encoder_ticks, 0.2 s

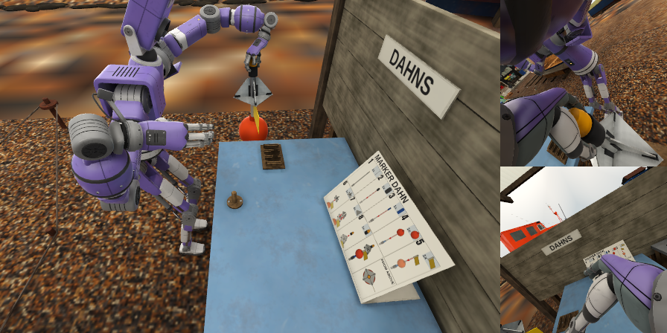R joints 14 55 80 115 112 -104 56, 263 -403 1289, 27 84 -47, 95 -31 0, 96, tips 15 -12 123, 21 106 124, 4 106 125, -13 107 122. L joints 133 48 -126 58 140 -109 -130, 461 355 1118, 0 0 -100, 74 68 0, 56, tips 14 -12 124, 23 -82 125, 6 -82 125, -10 -40 65. Torso joints 483. Base. Camera 408 -927 1658, 1 71 -71, 100 -3 -2
2210,2676,2957,3357,3322,860,2691,96,15,-12,123,21,106,124,4,106,125,-13,107,122,3566,2593,616,2711,3645,804,571,56,14,-12,124,23,-82,125,6,-82,125,-10,-40,65,483,0,0,2048

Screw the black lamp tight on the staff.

2210,2675,2957,3356,3322,859,2689,96,15,-12,123,21,106,124,4,106,125,-13,107,122,3571,2708,685,2803,3651,944,860,56,14,-11,124,23,-82,125,6,-82,125,-10,-41,66,483,0,0,2048
